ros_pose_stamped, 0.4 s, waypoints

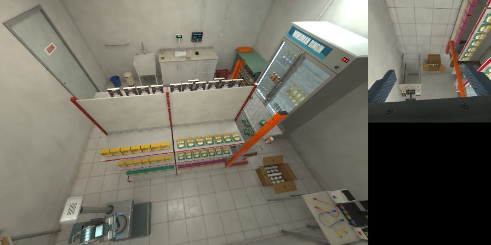R 346 18 667, 59 8 -81, -14 99 0, 110. Base. Camera 761 55 1804, 9 57 -82, 99 -13 2
pose: {position: {x: 0.3458, y: 0.0181, z: 0.6671}, orientation: {x: -0.065, y: 0.948, z: 0.023, w: 0.311}}
gripper: {position: 0.1100}
base: {forward: 0.0000, left: 0.0000, turn_left: 0.000}

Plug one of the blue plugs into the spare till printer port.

pose: {position: {x: 0.3471, y: 0.0183, z: 0.6666}, orientation: {x: -0.065, y: 0.948, z: 0.023, w: 0.310}}
base: {forward: 0.0413, left: 0.0002, turn_left: 0.004}
